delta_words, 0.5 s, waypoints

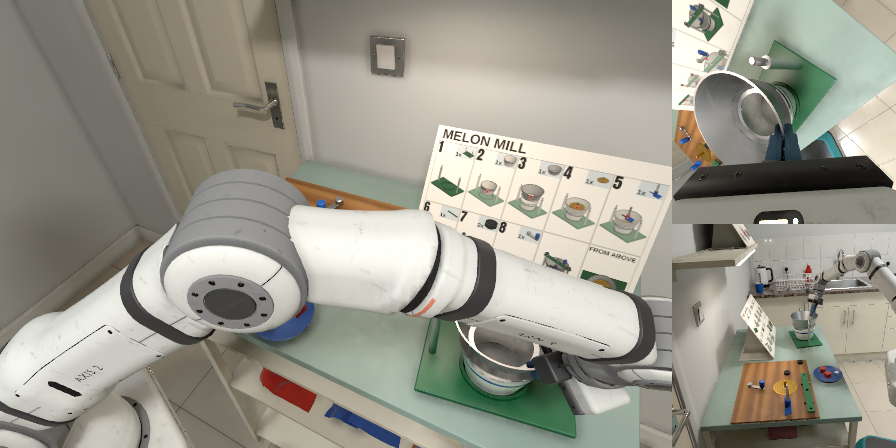R 240 551 288, -9 92 39, 24 40 -88, 2. Base. Camera 693, -6 66 75, 100 8 0

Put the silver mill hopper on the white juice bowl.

R down 19 tipaway 0 close 2 B500500500
